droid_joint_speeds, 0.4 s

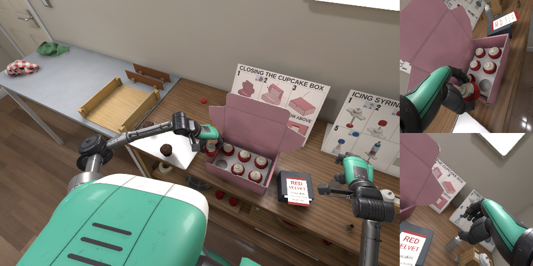R joints 12 52 13 118 54 -62 8, 531 -355 239, 43 7 -90, 89 14 44, 34, tips 15 23 125, 21 71 125, 4 71 125, -12 72 122, -28 74 110. L joints 63 50 -58 116 65 -70 19, 475 94 151, -1 0 -100, -76 64 1, 50, tips 15 -14 124, 24 -79 125, 7 -80 125, -10 -42 59, -22 -40 54. Torso joints 299. Base. Camera 32 -150 913, 51 33 -79, 47 -88 -7

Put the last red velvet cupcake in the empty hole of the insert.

[0.00, 0.00, 0.00, 0.01, 0.00, 0.00, 0.01, 0.65, 0.000, 0.000, 0.000, 0.000, 0.000, 0.000, 0.000, 0.000, 0.000, 0.000, 0.000, 0.000, 0.000, 0.000, 0.000, -0.03, -0.28, -0.13, -0.14, -0.25, 0.03, 0.11, 0.63, 0.000, 0.000, 0.000, 0.000, 0.000, 0.000, 0.000, 0.000, 0.000, 0.000, 0.000, 0.000, 0.000, 0.000, 0.000, 0.001, 0.000, 0.000, 0.000]
